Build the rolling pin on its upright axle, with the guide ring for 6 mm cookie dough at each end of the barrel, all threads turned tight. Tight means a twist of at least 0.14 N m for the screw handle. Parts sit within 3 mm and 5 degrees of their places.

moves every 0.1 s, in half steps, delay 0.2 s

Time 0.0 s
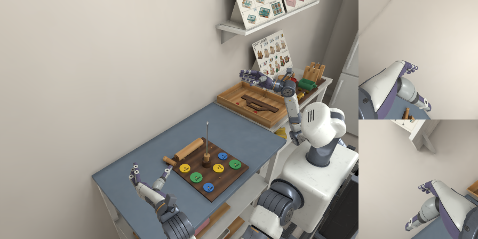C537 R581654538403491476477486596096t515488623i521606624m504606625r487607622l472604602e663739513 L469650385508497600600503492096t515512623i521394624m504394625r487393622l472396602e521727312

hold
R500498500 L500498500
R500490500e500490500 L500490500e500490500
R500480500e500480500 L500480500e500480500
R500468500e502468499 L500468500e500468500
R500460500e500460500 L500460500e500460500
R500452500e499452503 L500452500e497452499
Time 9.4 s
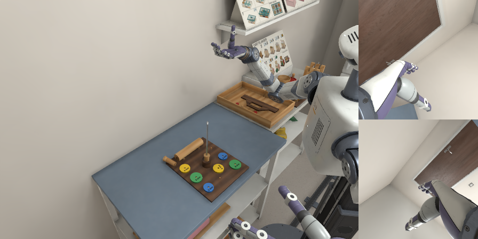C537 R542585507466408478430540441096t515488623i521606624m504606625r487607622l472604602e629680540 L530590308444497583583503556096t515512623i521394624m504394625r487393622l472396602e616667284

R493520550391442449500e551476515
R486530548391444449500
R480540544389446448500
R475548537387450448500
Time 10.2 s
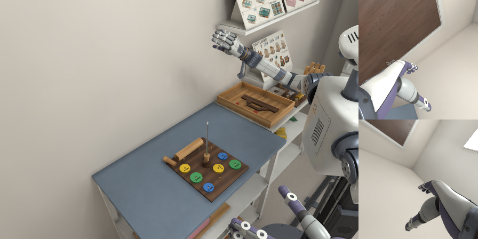C537 R534601527407483532488432428096t515488623i521606624m504606625r487607622l472604602e649669546 L530590308444497583583503556096t515512623i521394624m504394625r487393622l472396602e616667284

R481578501391476449500e522458513
R485578495396480449500e520456514
R492578490403486451500e515460511
R497578486408492453500e512464510
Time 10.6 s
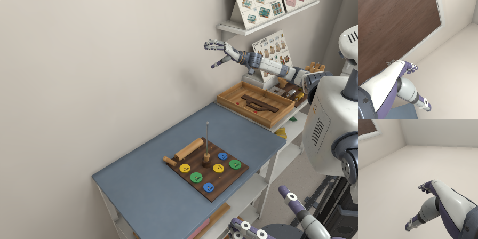C537 R530621527407538500462407498096t515488623i521606624m504606625r487607622l472604602e655659550 L530590308444497583583503556096t515512623i521394624m504394625r487393622l472396602e616667284

R500572483417498454500e508466510
R503570480421500455500e505468509
R507564478429504458500e503470507
R509558479438506461500e503472507
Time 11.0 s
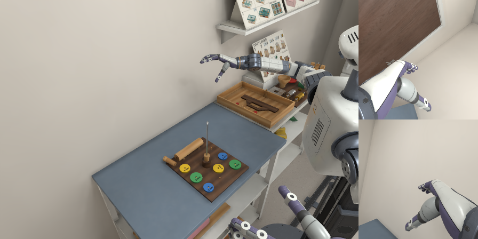C537 R530635523422555470438434542096t515488623i521606624m504606625r487607622l472604602e657654551 L530590308444497583583503556096t515512623i521394624m504394625r487393622l472396602e616667284

R509552479448506464500e498474507
R510544481457506469500e498480505
R511536483464506473500e500484504
R510528486471506479500e497484503
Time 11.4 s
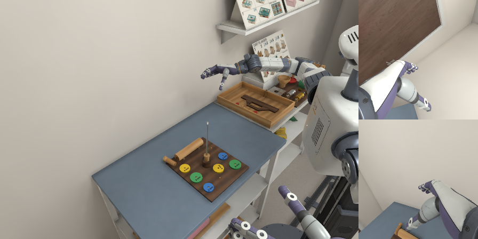C537 R533648517436556447427479566096t515488623i521606624m504606625r487607622l472604602e657648553 L530590308444497583583503556096t515512623i521394624m504394625r487393622l472396602e616667284

R507520489479504484500
R506514493488502490500
R503506497494502496500
R500502500
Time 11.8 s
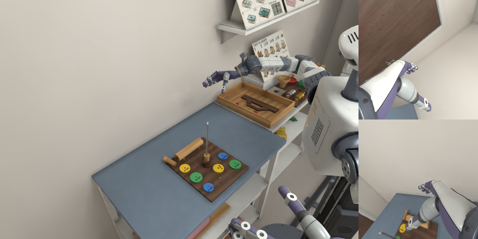C537 R535653515441554440428499570096t515488623i521606624m504606625r487607622l472604602e657646553 L530590308444497583583503556096t515512623i521394624m504394625r487393622l472396602e616667284

hold
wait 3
Li499500500m500508500r500503501
Li497500500m500530494r500525500l501510505
Li495500500m501553474r501555484l504540505
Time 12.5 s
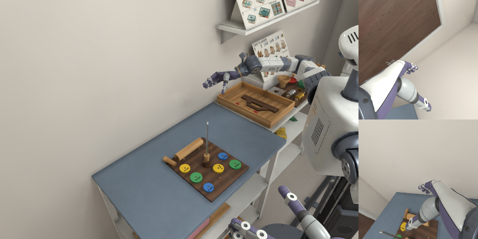C537 R535653515441554440429500570096t515488623i521606624m504606625r487607622l472604602e657646553 L530590308444497583583503556096t515512623i521394624m504394625r487393622l472396602e616667284

Li495500500m502552453r502560458l507562484
Lm502531457r502539446l506553457
Lm501510474r502514464l503526456
Lr501502487l500503472
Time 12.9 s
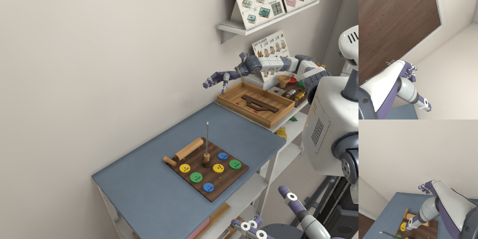C537 R534653515441554440429500570096t515488623i521606624m504606625r487607622l472604602e657646553 L530590308444497583583503556073t515512623i516395624m505452590r489455595l477449599e616667284

Lr500500498l500500492
Lm500500499r500499496l501499496
hold
Lr500500498
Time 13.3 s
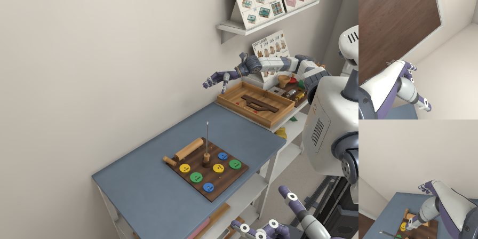C537 R535653515441554440429500570096t515488623i521606624m504606625r487607622l472604602e657646553 L530590308444497583583503556072t515512623i515395624m506456575r490460570l478462562e616667284

Lr500500499l500500499
hold
Lr500500499
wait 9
R500524500t500508501i500493501m500492500r500492500l500494503 L494520524498502501500t500492502i500514502
R502548499t500512501i500488501m500488500r500488500l500491505 L485542551497502499500t500488502i500517502
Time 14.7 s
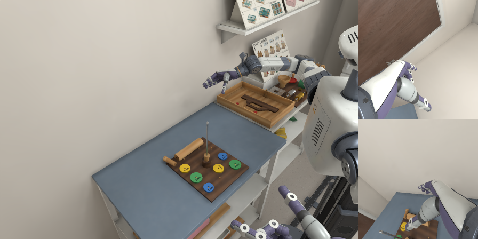C537 R535653515441554440429500570096t515488623i521606624m504606625r487607622l472604602e657646553 L530590308444497583583503556072t515512623i515395624m506456574r490460566l479461559e616667284

R500568500499498498500t500512501i500486501m500488500r500488500 L477564575496504500500t500488501
R501568502t500510500i500490500m500489500r500489500l501494503 L472572590493506498500t500489500i500504500
R501556502t500508501i500497500m500498500r500494500l501495502e507506497 L471582599493510498500t500499500i500502500
R500536500t500504500i500497500m500496500l500498501 L471582599491510499500t500490501i501513500m500500498r500500498l500500498
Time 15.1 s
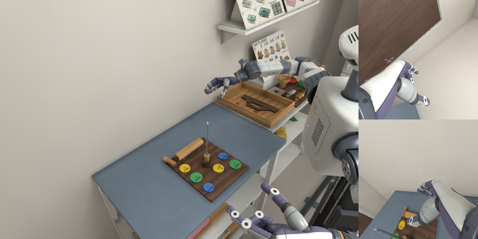C537 R535664515442555440428500569076t515501624i521591626m504593625r488593622l472595607e659649552 L526602322447500585584504553050t515499625i515411626m506456574r490460566l479461559e619673287

R500522500t500508500i500496500r500499500l500497501 L471584599489512498500t500497500i500503500m500501500r500500499l501500500
R500512500t501517499i500491500m500494500r500499500 L471584599489512498500t500485500i500511500m500500498r500500498l500500499e504498500
R500506500t500503500i500498500m500499500 L469586599488514496500t500503499i500494500m500500501r500500501l500500501
R500502500t500494500i500503500 L469584599486514497500t500503499i500494499
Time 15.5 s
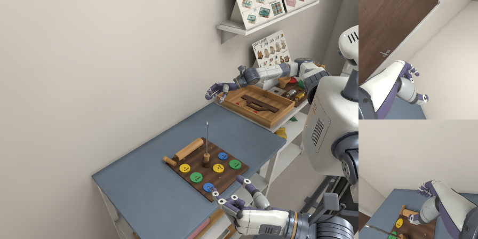C537 R535670515442555440428500570060t515511625i521585626m504589625r488589622l472591608e659649552 L520619342454507588589507546039t515491625i515418626m506457574r490460565l479461559e620675289

R500502500m500501500 L469584599484516497500
L471584599484516497500
L470584597482516496500
L468582597482518496500
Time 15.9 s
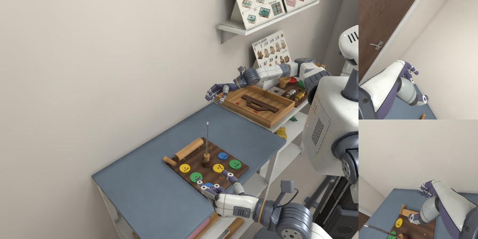C537 R535670515442555440428500570067t515506625i521588626m504588625r488589622l472591609e659649552 L514637363464517592593509535045t515494624i515412625m506456574r490460566l479461559e615673288

L468584597480520497500
L468586597479520495500
L467584595479520495500
L467582595477522496500
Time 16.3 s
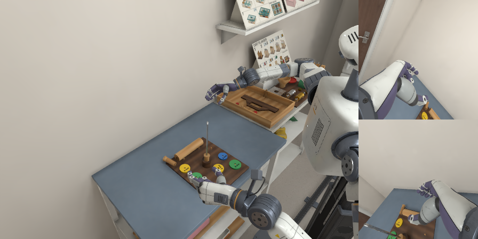C537 R535670515442555440428500570067t515506625i521588626m504588625r488589622l472591609e659649552 L509655383477530593597511521045t515494624i515412625m506456574r490460566l479461559e600674291

L468584597475524496500
L468584597475524496500
L468586597476524494500
L470586597476524494500
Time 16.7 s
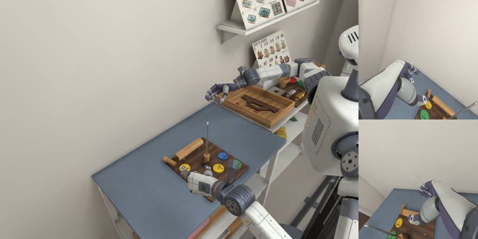C537 R535670515442555440428500570067t515506625i521588626m504588625r488589622l472591609e659649552 L503672403493545589599510503045t515494624i515412625m506456574r490460566l479461559e585680303

L472586598475524496500
L472588598475524496500
L472588596477522496500
L474590595479522495500
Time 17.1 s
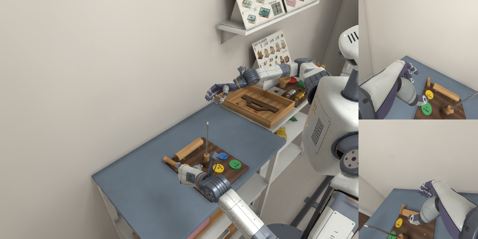C537 R535670515442555440428500570067t515506625i521588626m504588625r488589622l472591609e659649552 L499688420508558581599506486045t515494624i515412625m506456574r490460566l479461559e574683314

L477592594482518498500
L479594593485512499500
L480598589491506499500
L483600585
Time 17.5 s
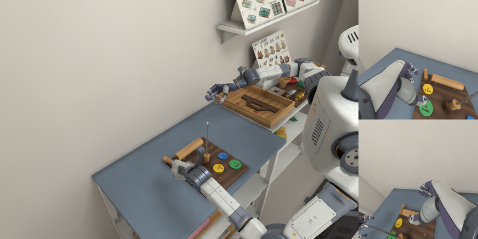C537 R535670515442555440428500570067t515506625i521588626m504588625r488589622l472591609e659649552 L494710441521569570596500471045t515494624i515412625m506456574r490460566l479461559e561685338

L489598574
L495590560
L499572539
L501550521
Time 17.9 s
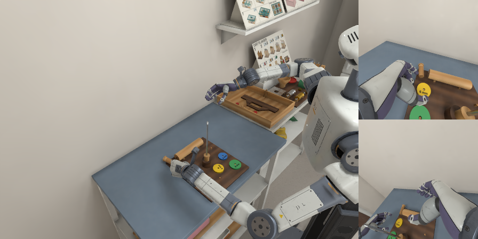C537 R535670515442555440428500570067t515506625i521588626m504588625r488589622l472591609e659649552 L491730457523569568595499469045t515494624i515412625m506456574r490460566l479461559e560689357

L501528508
L501514504
L501506502
L498504501
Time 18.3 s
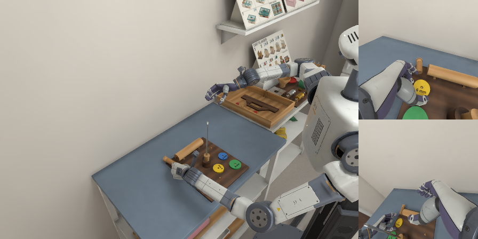C537 R535670515442555440428500570067t515506625i521588626m504588625r488589622l472591609e659649552 L492737460522569568595500470045t515494624i515412625m506456574r490460566l479461559e562690362

hold
L500500500
hold
hold
hold
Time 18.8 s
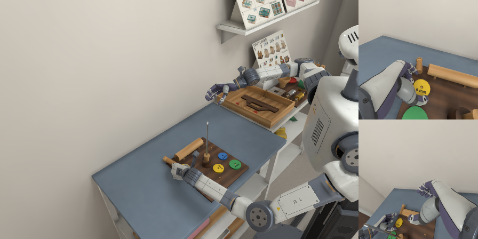C537 R535670515442555440428500570067t515506625i521588626m504588625r488589622l472591609e660649552 L492737460522569569595500470045t515494624i515412625m506456574r490460566l479461559e562690362

L501512504
L505524507
L505526509
L505518507t500493500i500508500
L501512504t500487500i500514500
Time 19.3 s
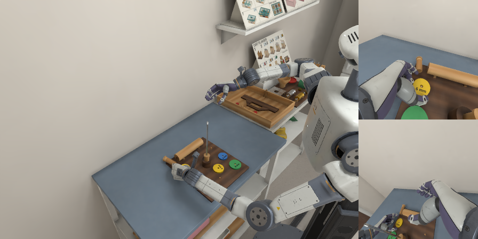C537 R535670515442555440428500570067t515506625i521588626m504588625r488589622l472591609e660649552 L492740461522569568595500470045t515494624i515412625m506456574r490460566l479461559e562691364

L501508502t500487500i500514500
Lt500495500
Lt499498500i500503500m500500499r500500499
Lt499496500i500505500m500500497r500500497l500500498
